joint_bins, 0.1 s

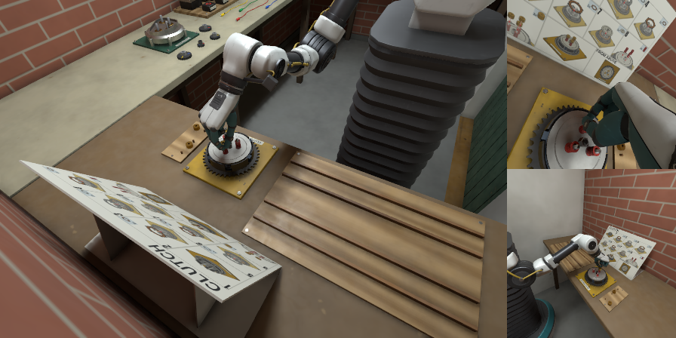R joints 23 18 92 10 -78 13, 554 -360 86, 1 1 -100, 97 -23 1, 0, tips 22 48 119, 17 56 124, 7 45 63, -11 43 56, -22 42 51. Torso joints 424. Base. Camera 917 -18 558, -53 -38 -76, -52 85 -6

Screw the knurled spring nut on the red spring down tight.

129 126 127 120 126 135 0 127 124 129 127 131 130 128 128 129 128 126 130 128 128 128 128 128 128 128
